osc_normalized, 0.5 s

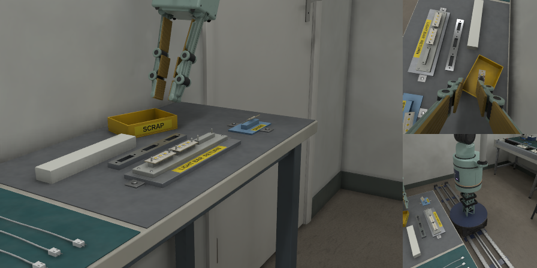R 659 298 884, 3 38 -93, 100 0 3, 33. Camera 40 1155 1107, 51 -81 -29, -85 -53 -2

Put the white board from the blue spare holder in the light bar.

[-0.481, -0.486, 0.000, 0.015, -0.046, 0.072, 0.63]
